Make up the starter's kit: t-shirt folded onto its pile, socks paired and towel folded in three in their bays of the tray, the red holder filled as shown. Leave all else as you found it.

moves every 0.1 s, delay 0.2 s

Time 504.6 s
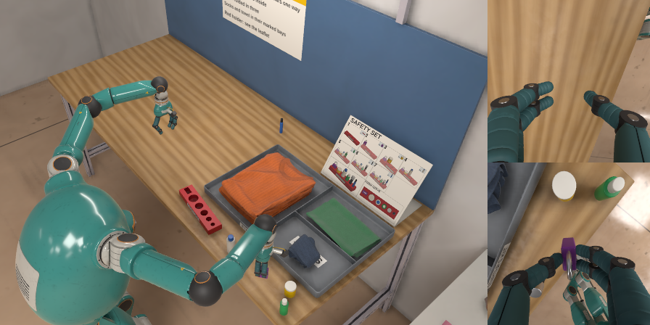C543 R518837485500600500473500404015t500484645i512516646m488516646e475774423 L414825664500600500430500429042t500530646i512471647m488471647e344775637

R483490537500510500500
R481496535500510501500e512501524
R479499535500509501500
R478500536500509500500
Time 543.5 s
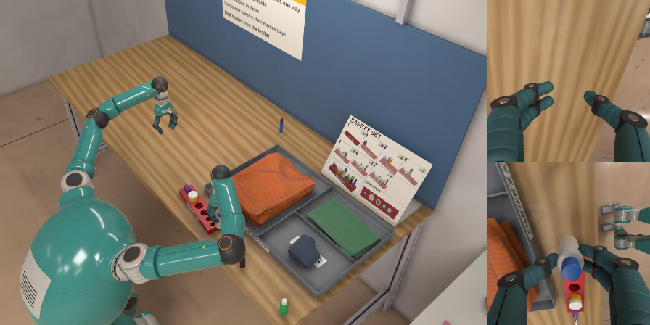C543 R478837545496600506415500448025t500479645i512521647m488521647e491788468 L414825664500600500430500429042t500530646i512471647m488471647e347793640

R477500534503500502500e497498531
R478500533503500502500e496499530
R479501531503500502500e495499527
R479502529503500502500
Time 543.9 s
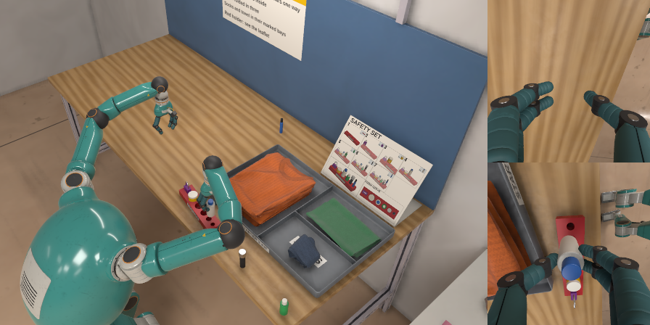C543 R468837560493599510415499448025t500479645i512521647m488521647e490787482 L414825664500600500430500429042t500530646i512471647m488471647e347793640

R482504525502500501500
R485508521502500500500
R490512514
R494512509
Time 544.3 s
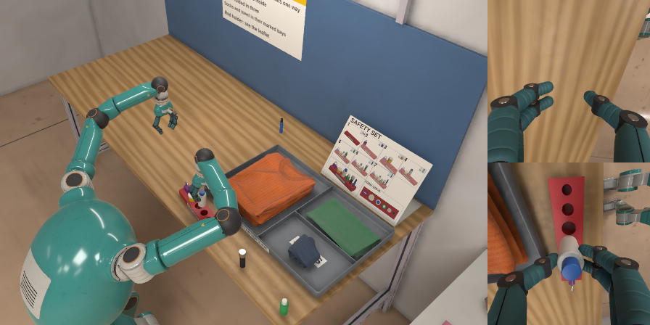C543 R459838573491599513415499448025t500479645i512521647m488521647e488787494 L414825664500600500430500429042t500530646i512471647m488471647e347793640

R496510505
R498507502
R499506501
R500505500
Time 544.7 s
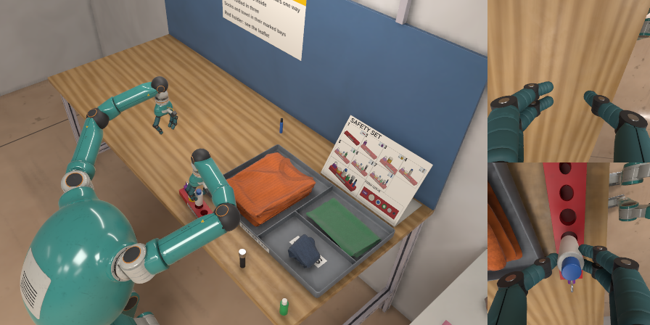C543 R455843578491599514415500447025t500479645i512521647m488521647e487789499 L414825664500600500430500429042t500530646i512471647m488471647e347793640

hold
hold
hold
R501500499499500502500
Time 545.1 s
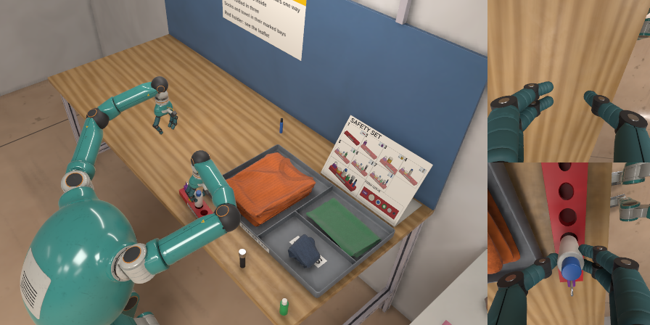C543 R456845578491599515415500447025t500479645i512521647m488521647e487790499 L414825664500600500430500429042t500530646i512471647m488471647e347793640

R502500499
R502501500500500502500
R501502500
R500502499
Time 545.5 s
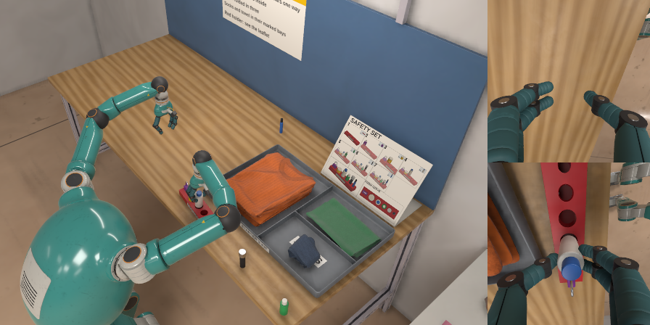C543 R456845577489598514415498447025t500479645i512521647m488521647e487790499 L414825664500600500430500429042t500530646i512471647m488471647e347793640

R500502499
hold
R501501499
R500500499499500499500
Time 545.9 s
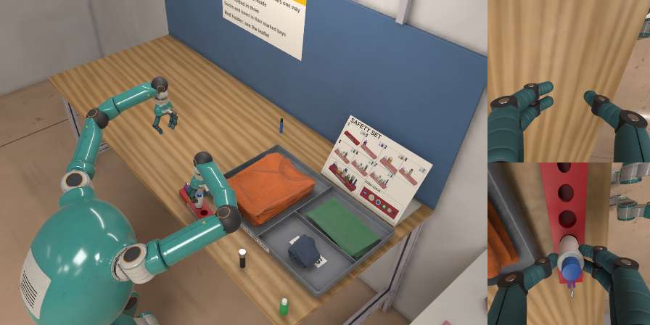C543 R456846577488598514415497447025t500479645i512521647m488521647e488791498 L414825664500600500430500429042t500530646i512471647m488471647e347793640

hold
R500500500500500500500
hold
hold
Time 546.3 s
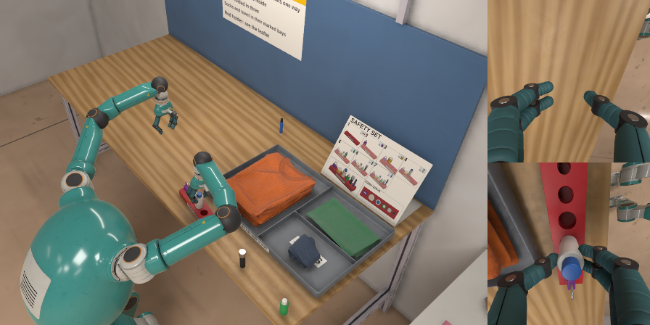C543 R456846577489599513415498447025t500479645i512521647m488521647e488791499 L414825664500600500430500429042t500530646i512471647m488471647e347793640

R499500501499500499500
R499500502497500498500
R498500503495500497500
R498500503495500497500
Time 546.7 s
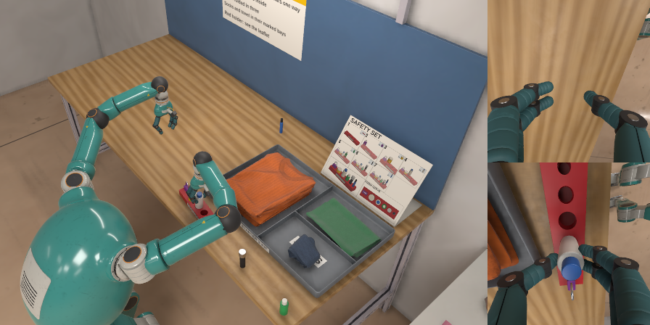C543 R456846577490599512415498448025t500479645i512521647m488521647e488791499 L414825664500600500430500429042t500530646i512471647m488471647e347793640

R498501504495500497500
R498501503495500497500
R498502503496500497500
R498502503496500497500t500518493i500484494m500485494
